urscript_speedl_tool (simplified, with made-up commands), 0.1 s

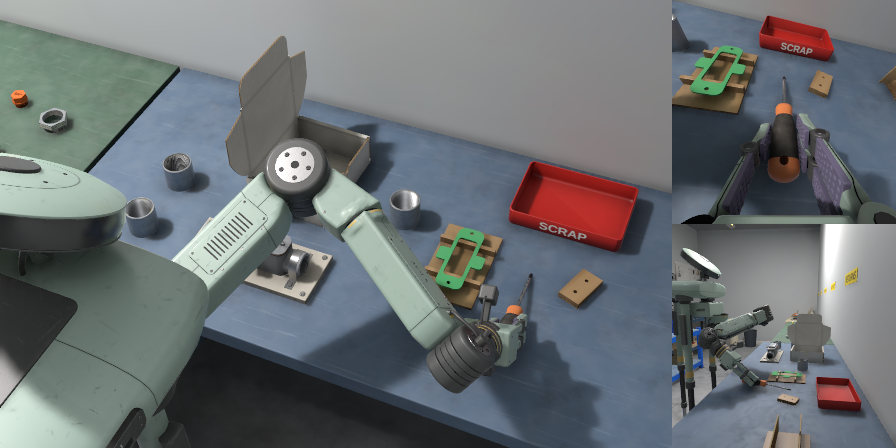R 211 1206 909, 38 63 68, 92 -17 -36, 31. Base. Camera 1249, -3 72 69, 100 5 0

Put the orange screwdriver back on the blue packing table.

speedl(in_tool([-0.049, 0.002, 0.030, -0.04, -0.06, 0.04]), a=5)
rq_move(255)
set_base([0.000, 0.000, 0.00])
